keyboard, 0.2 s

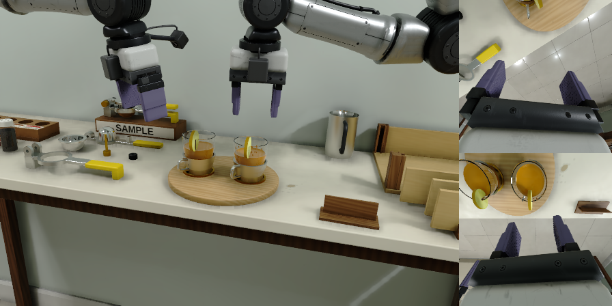R 52 151 671, 0 99 10, 100 1 -8, 57. L -145 150 648, 14 98 10, 56 0 -83, 94. Base. Camera 331, 1 34 94, 100 -4 0

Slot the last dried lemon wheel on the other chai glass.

R> d6 r1 s20 i2 q8 z37
